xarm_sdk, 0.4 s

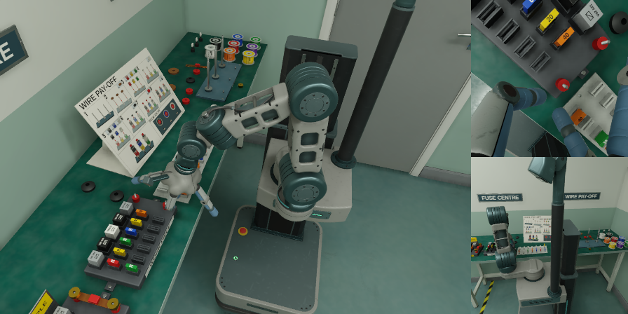R 290 -330 99, -1 -27 -96, -100 0 1, 19, tips 0 -19 157, 123 0 139, 0 19 157, -123 0 139. Base. Camera 839 -46 869, -70 -14 -70, -24 97 5
arm.set_servo_cartesian([290.4, -329.9, 98.5, 179.5, -15.6, -90.0])
arm.set_gripper_position(99)
arm.move_thumb(0.0, -18.9, 157.3)
arm.move_index(123.2, 0.0, 138.9)
arm.move_middle(0.0, 18.7, 157.2)
arm.move_ring(-123.2, 0.0, 138.9)
base.move(0.0, 0.0, 0.0)

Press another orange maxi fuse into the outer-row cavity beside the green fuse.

arm.set_servo_cartesian([204.3, -313.7, 86.9, 179.7, -15.1, -90.0])
arm.set_gripper_position(104)
arm.move_thumb(0.0, -19.9, 157.3)
arm.move_index(124.4, 0.0, 137.7)
arm.move_middle(0.0, 18.5, 156.7)
arm.move_ring(-123.5, 0.0, 138.9)
